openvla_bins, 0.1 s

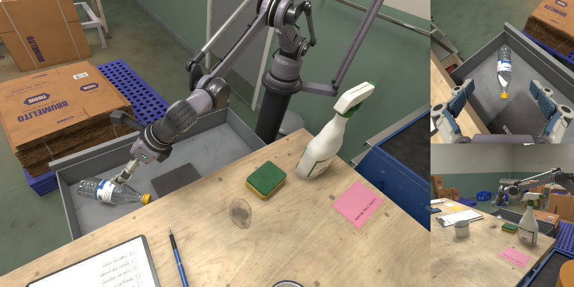R -224 52 590, -67 44 59, 19 -68 71, 106. Camera 1430, 6 -67 -74

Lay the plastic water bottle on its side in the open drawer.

done
